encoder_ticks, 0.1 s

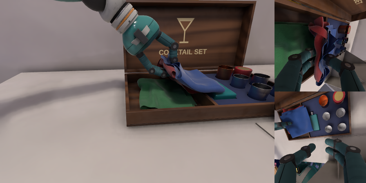R joints 116 79 -104 87 129 -77 115, 492 -292 229, 1 30 -95, -1 -95 -30, 22, tips 0 -20 146, 12 19 146, -12 20 147. L joints 88 40 -81 80 116 -39 142, 541 -65 90, 10 -71 -70, 11 -69 72, 0, tips 0 10 146, 12 -7 147, -12 -7 147. Torso joints 481. Base. Head 3 29. Camera 199 5 203, 88 5 -48, 5 -100 0
3373,2946,866,3036,3521,1169,3352,22,0,-20,146,12,19,146,-12,20,147,3053,2506,1126,2964,3367,1606,3664,0,0,10,146,12,-7,147,-12,-7,147,481,0,0,2048,2082,2374

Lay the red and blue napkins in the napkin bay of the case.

3373,2946,866,3036,3521,1169,3352,22,0,-20,146,12,19,146,-12,20,147,3041,2520,1129,2974,3367,1606,3654,0,0,-16,132,12,13,137,-12,14,137,481,0,0,2048,2082,2374
